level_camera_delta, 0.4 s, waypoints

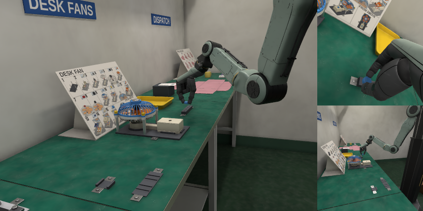R 118 280 1148, 0 100 1, -78 -1 62, 5, tips 19 40 149, 21 75 150, 8 54 76, -14 52 68. Base. Camera 1156, -1 25 97, 100 6 0

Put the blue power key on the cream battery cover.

R444483365499481500495t501508498i501492498m500499501r500500500 B500500500
